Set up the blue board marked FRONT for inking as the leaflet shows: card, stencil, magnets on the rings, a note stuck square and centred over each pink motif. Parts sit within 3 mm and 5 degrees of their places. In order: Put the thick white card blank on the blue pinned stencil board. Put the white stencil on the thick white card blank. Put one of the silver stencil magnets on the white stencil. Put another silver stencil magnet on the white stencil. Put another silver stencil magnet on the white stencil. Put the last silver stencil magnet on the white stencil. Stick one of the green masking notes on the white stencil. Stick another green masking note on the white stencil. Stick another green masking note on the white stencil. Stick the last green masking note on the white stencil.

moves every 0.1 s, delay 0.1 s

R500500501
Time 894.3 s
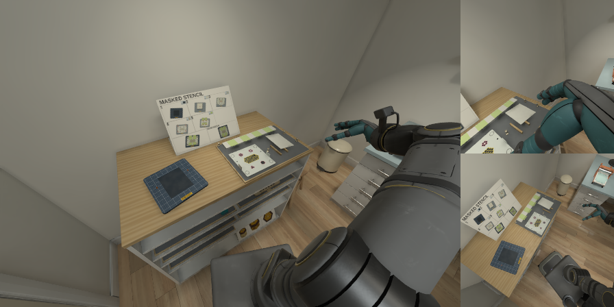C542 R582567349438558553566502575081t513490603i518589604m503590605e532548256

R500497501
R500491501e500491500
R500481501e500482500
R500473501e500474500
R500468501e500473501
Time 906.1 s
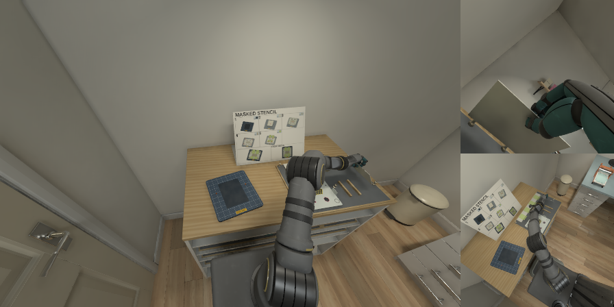C542 R654634377571569509569428509000t513535603i518545605m503547604e554580320

R437479491500497501500e463462478
R431481490500497501500
R427485490500497501500i499495498m500497500
R426488490500497501500
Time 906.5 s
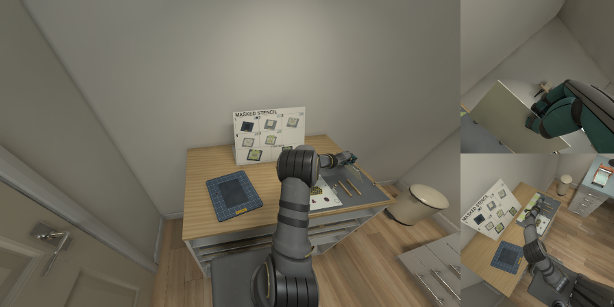C542 R631626374570570513569428512000t513535603i518545605m503547604e539565311

R425490490500497501500
R425492490500497501500t500505498i500494498
R425494489
R425497489500498501500
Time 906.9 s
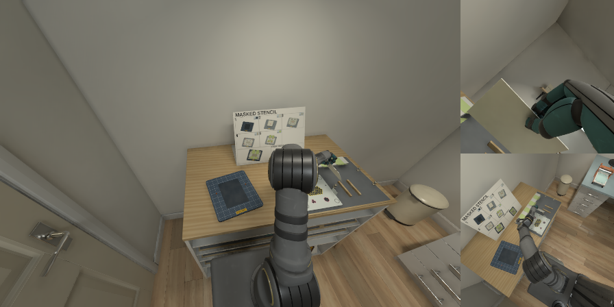C542 R609623371569570516569429514000t513535604i517545605m503546605e534558302

R425499490500498501500
R425501490499497500500
R425502490499497500500
R425504490
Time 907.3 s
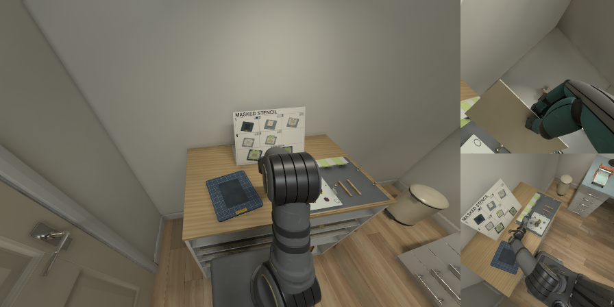C542 R583622367568571519569429516000t513535603i518544605m503546605e529554294

R425505490500498501500
R425508490500498501500
R425509490500497501500
R425512490500497501500
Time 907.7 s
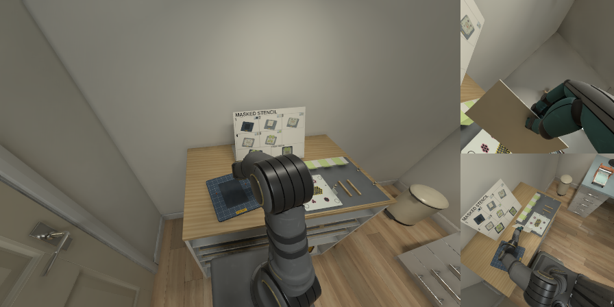C542 R558623363567571521568429518000t513535603i518544605m503546605e523554292

R425514490500497501500
R426517490500497501500
R428519490
R430523490500497501500
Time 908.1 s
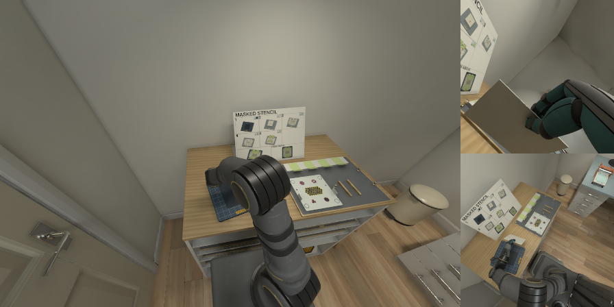C542 R532628360566571524568430521000t513535603i518544605m503546605e514558294

R434525491499497501500
R443526492500497501500m501497498
R455523494500497501500
R473516496
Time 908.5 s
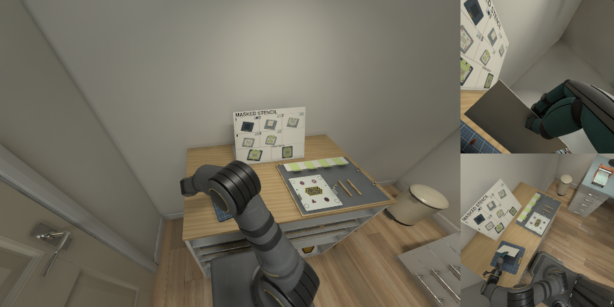C542 R507637356565572526568430523000t513535603i518544605m504546605e501568298

hold
R498502500
hold
hold
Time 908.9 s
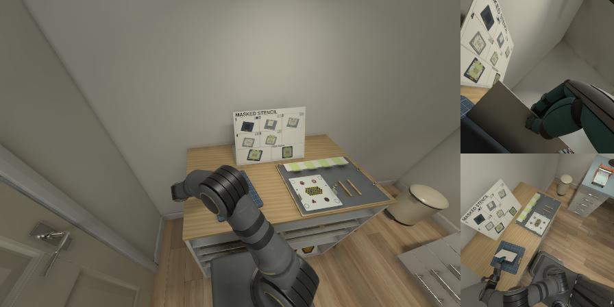C542 R502640356564572527568431524000t513535603i518544605m504545604e499570299

hold
hold
R502499501
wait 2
R503501501499501500500
R504504502499502500500
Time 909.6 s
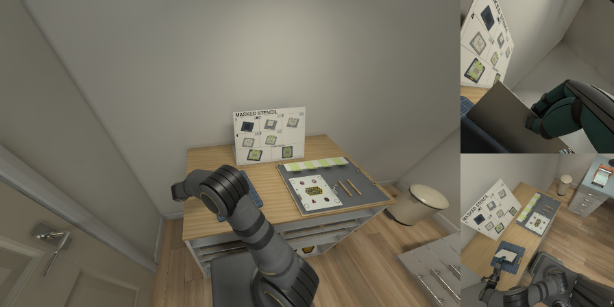C542 R502640356564572527568431524000t513535603i518544605m504545604e499570299

R500509500498502502500
R494514498498501505500
R487520495497500509500
R484524493496499511500
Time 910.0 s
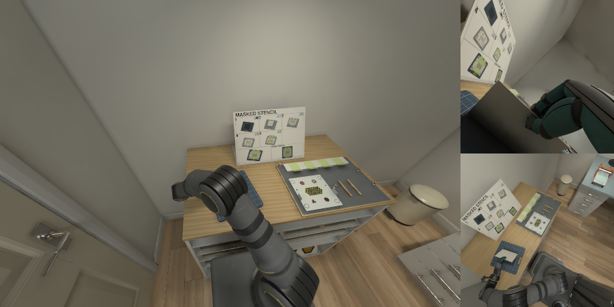C542 R501643355562574525570433524000t513535603i518544605m504545604e499571300

R485527494496498513500e495504500
R487528495496498513500
R492525497497499511500
R495520498497499508500m500498500
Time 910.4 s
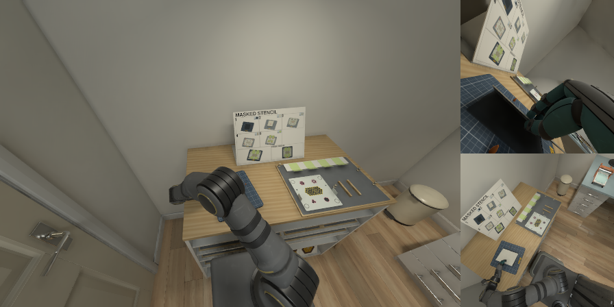C542 R495653353551583522578445528002t512531605i518544605m504546604e497573300

hold
R500506500t501514496i499496498m499498500
Rt501516495
hold
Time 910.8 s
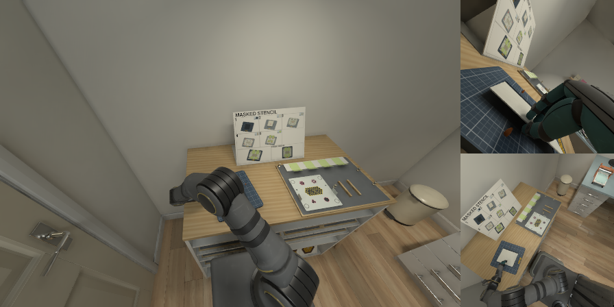C542 R494657353547586521581449530007t512526606i517545605m504547604e497574301

hold
R505499502498500506500
R508498503496500511500t502511497i500499500m500500501
R511497504494500516500t501503498i501506500m500505501
R513498505493500518500t501497499i501511501m500509502
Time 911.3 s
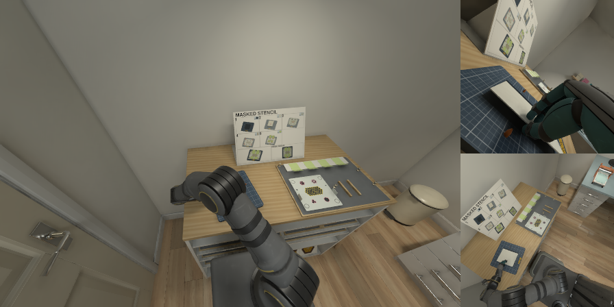C542 R495657353543588520583453531008t512525606i517545605m503547604e499572301

R511499504493499518500t500497499i501511501m500509502
R508499503494499516500t501496499i500508500m501507501
R502498501i500503500m501505500
R496495499
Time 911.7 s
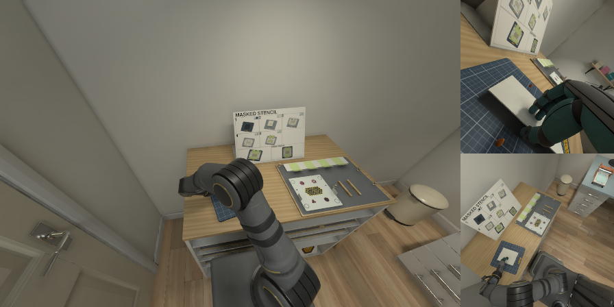C542 R497657354524596512590473534023t512521605i518556606m503556605e507565300

R488480496502501496500
R484467494504501490500t500501500i500499500
R488469495504501489500t500505499i500496499m499498499
R494482497t500501500i500499500m499498500
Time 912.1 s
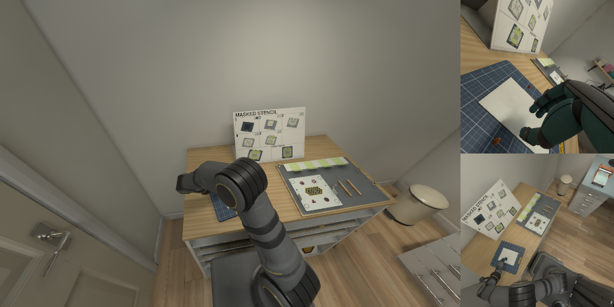C542 R494651353525596513590472534025t513521604i518557605m504559605e507564298

Rt500501500i500499500m500499500
Rt500505499i500497499m500499500
Rt500499501i500501500m500499500
hold
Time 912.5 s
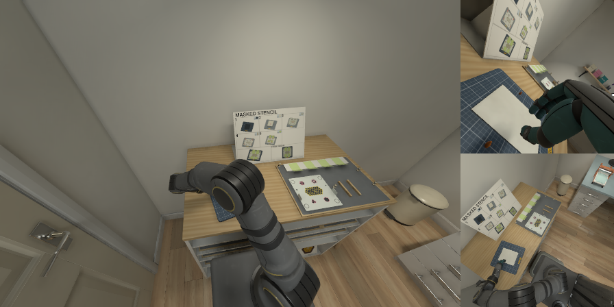C542 R493647352531594515588466533020t513524604i518554605m504558605e506564297

B499496500
B498490501
B497481501
B496473500
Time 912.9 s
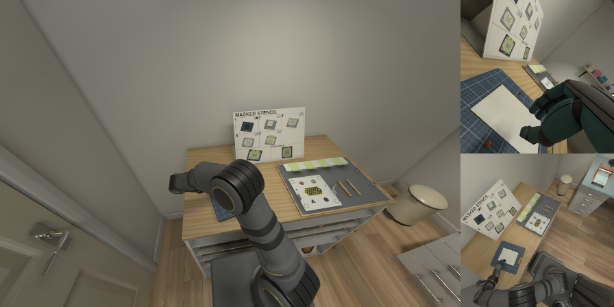C542 R493647352531594515588466533022t513522605i518556605m503557605e507564297

B494465500
B493458500
B492451501
B491445501
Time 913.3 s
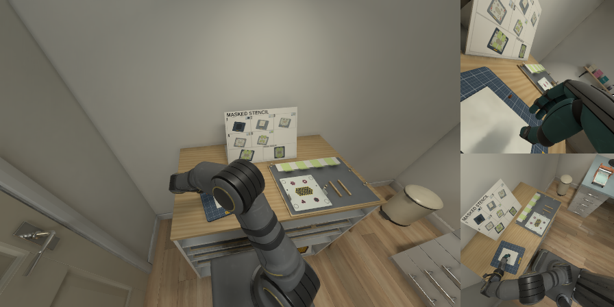C542 R493647352531594515588466533022t513522605i518556605m503557605e507564297

B489439501
B488434500
B488430500
B488427501
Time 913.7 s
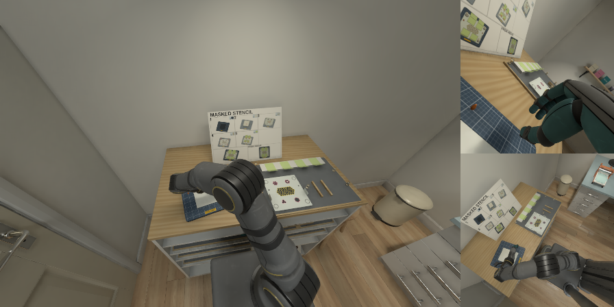C542 R493647352531594515588466533022t513522605i518556605m503557605e507564297

B488425501
B487423501
B487423501
B487423501
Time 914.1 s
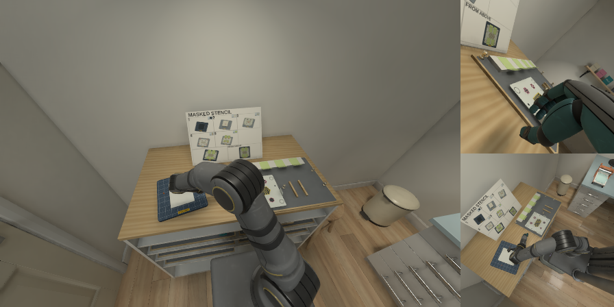C542 R493647352531594515588466533022t513522605i518556605m503557605e506564297

B487425501
B487427501
B488430501
B489433501
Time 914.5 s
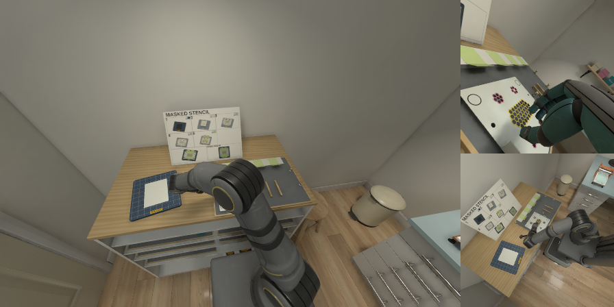C542 R493647352531594515588466533022t513522605i518556605m503557605e506564297

B490438500
B490444500
B491451500
B493457501
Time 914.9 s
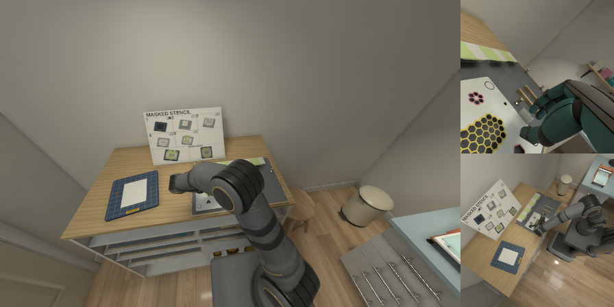C542 R493647352531594515588466533022t513522605i518556605m503557605e506564297

B494464501
B495472501
B497480500
B498488500
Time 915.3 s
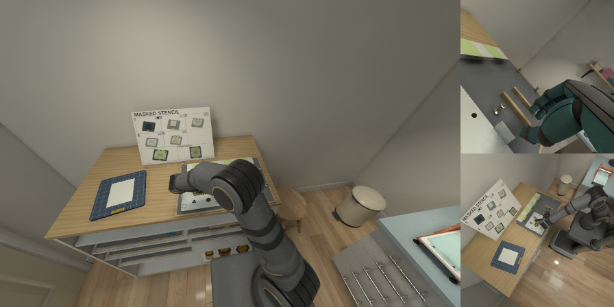C542 R493647352531594515588466533022t513522605i518556605m503557605e506564297

hold
hold
hold
hold
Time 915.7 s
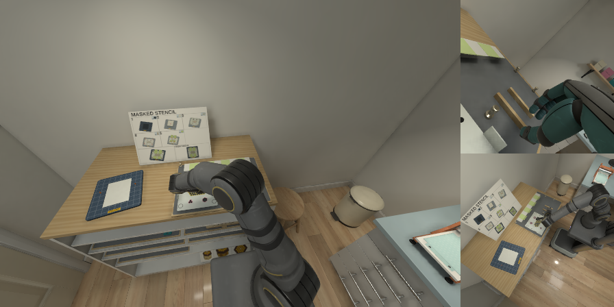C542 R493647352531594515588466533022t513522605i518556605m503557605e506564297

hold
R500498499506500505500t500498500i500502500m500502500
R498496497512501510500
R497495495519502515500i500502500
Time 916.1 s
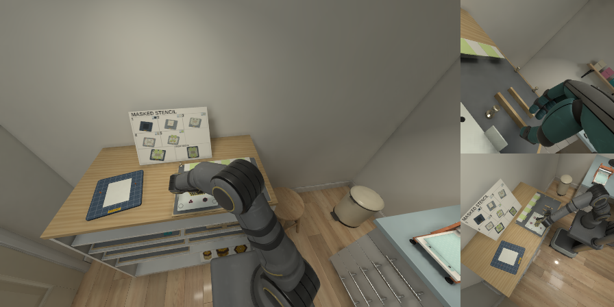C542 R493647352528594518589467532024t513521605i518557605m503558605e507562296

R495495494522502518500
R494497494525502519500
R492500494526502520500
R493503494525502520500
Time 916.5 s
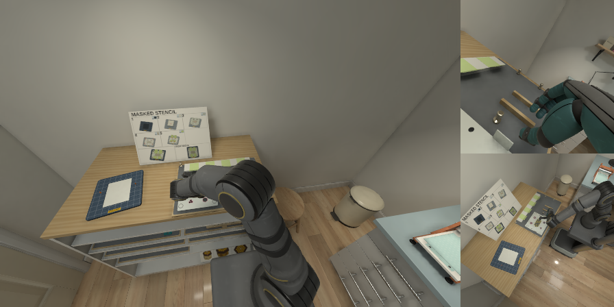C542 R490645351510590542595479523026t513520605i518558605m503559605e511558290

R493506494524502520500
R495507495521502517500
R496507496518502514500
R498505498511501509500
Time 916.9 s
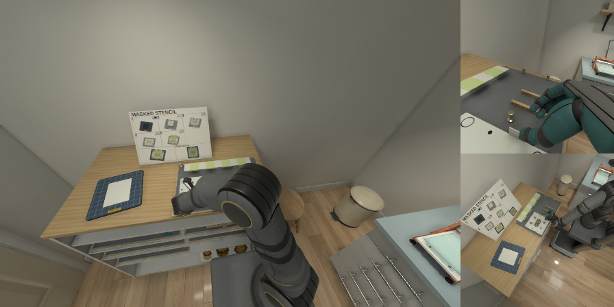C542 R487647350494577563598494517026t513520605i518558605m503559605e511556287

hold
hold
hold
R501507505t500504500i500497500m500498500
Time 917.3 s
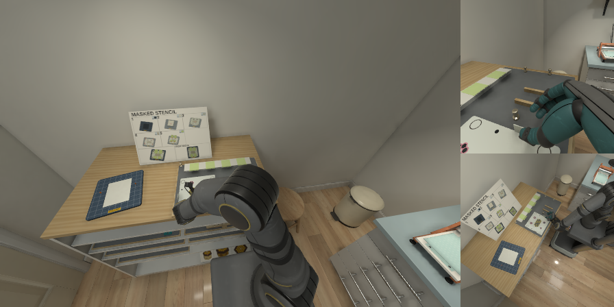C542 R486648349488570571599500516026t513520605i518558605m503559605e510557286

R501513509t500507500i500495500m500496500
R501518512t500506500m500496500
R500517512501501500500i500496500m500495500
R500514509t500504499m500499500
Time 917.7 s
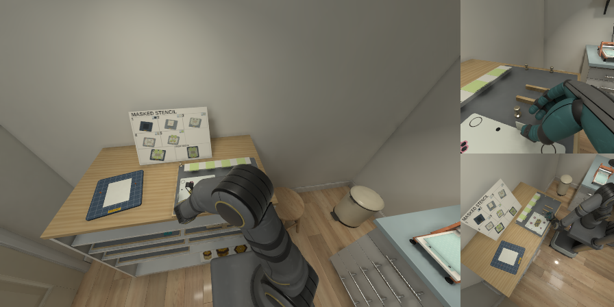C542 R486651352489570571599500516017t513525605i518554605m503555605e508559289

R500510507t500508498i500495499m500498500
R501506504t500499500i500499500
Rt500497500
hold
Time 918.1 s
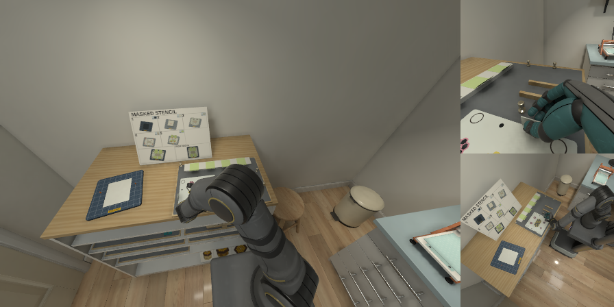C542 R486655354489569571599500515009t513530604i518550605m503553605e505561292

Ri500501500
hold
Rt500502500i500497500m500498500
Rt500504500i500496500m500495500
Ri500495500
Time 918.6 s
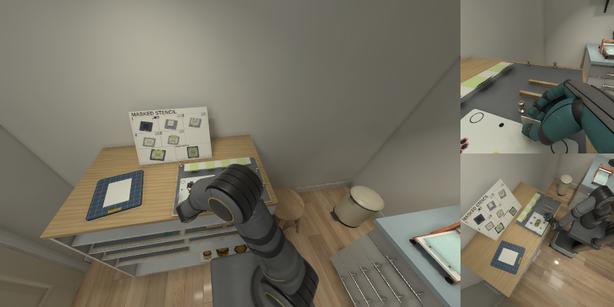C542 R486656354489569571599500515012t513527604i518551605m503552605e505562292

Rt500503500i500495500m500495500
Rt500503500i500495500m500495500
Rt500503500i500495500m500495500
Rt500503500m500496500
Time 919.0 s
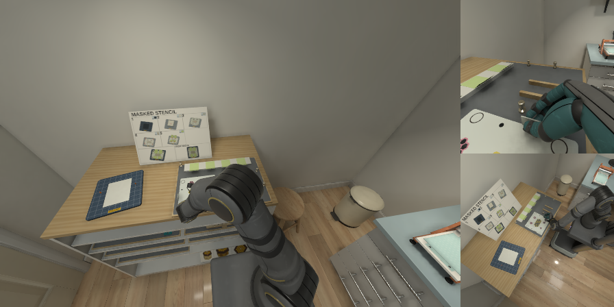C542 R486656354489569571599500515001t513531604i518545606m503545605e505562292

Rt500501500m500499500
Rt501510497i499492497m500497498
Rt502520491i498486493m501494496
R500499500499500501500t503527486i498482490m501491495
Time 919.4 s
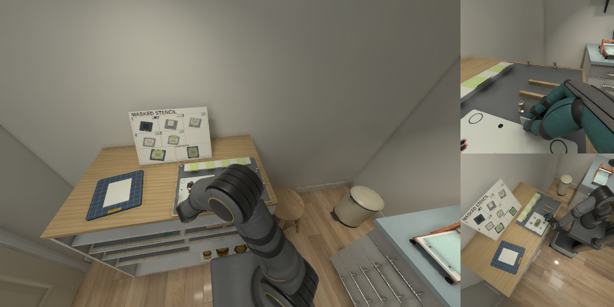C542 R486655354489569571599500515000t513532604i518543606m503543605e505562292

R501493500499500503500
R501486500499500506500t503526486i497482491m500491495
R502479501499500509500m500490495
R502475501498500511500
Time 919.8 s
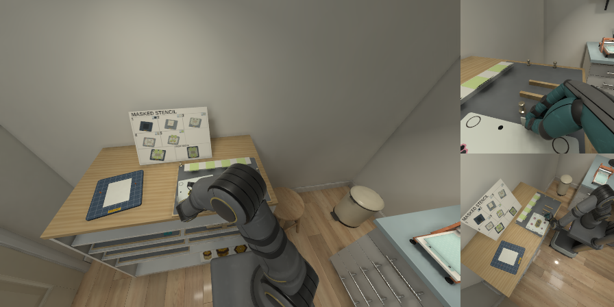C542 R486653354486569571599504515000t512534604i518542605m503543605e508559290

R502476501498500511500
R502479501499499509500
R502487501499500506500
hold
